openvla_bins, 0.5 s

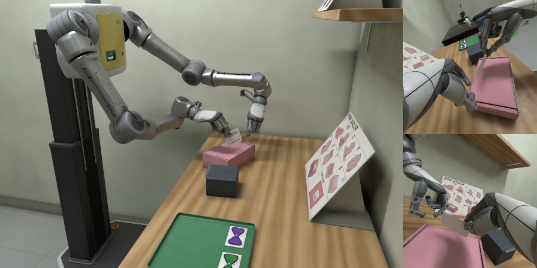R 106 -4 1374, 61 77 18, 58 -27 -77, 0, tips 18 45 134, 24 56 136, 4 54 134, -11 47 60. L 212 3 1454, -24 92 31, 10 -30 95, 10, tips 17 -32 122, 18 -69 123, 7 -47 80, -11 -44 71. Base. Camera 1430, -1 -94 -35

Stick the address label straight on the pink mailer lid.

129 130 128 127 126 127 0 126 128 128 128 128 128 128 128 128 128 128 128 128 128 128 128 128 128 23 128 128 128 128 128 128 128 128 128 128 128 128 128 128 128
